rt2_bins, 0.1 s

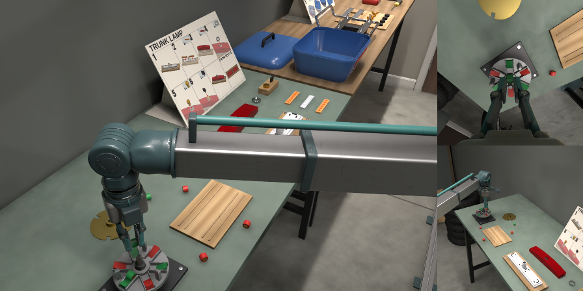R 895 194 115, 0 1 -100, -74 -68 0, 13. Base. Camera 607 626 721, 20 -78 -60, -97 -25 0

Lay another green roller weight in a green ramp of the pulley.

0 128 128 125 128 128 128 237 128 128 128
